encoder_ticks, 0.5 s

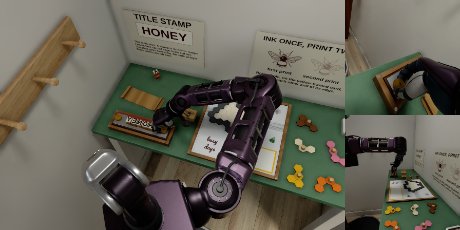R joints 95 49 -120 107 108 -31 -35, 449 -102 40, 0 0 -100, 23 97 0, 21, tips 12 22 105, 20 55 106, 6 56 106, -8 34 55, -18 33 50. Torso joints 675. Base. Camera -107 -69 980, 54 -7 -84, -29 -95 -10
3128,2611,684,3265,3274,1697,1647,21,12,22,105,20,55,106,6,56,106,-8,34,55,-18,33,50,675,0,0,2048

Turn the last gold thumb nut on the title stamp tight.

3074,2654,746,3405,2683,1636,2455,3,14,37,101,19,49,104,5,45,102,-8,34,52,-18,33,48,673,0,0,2048
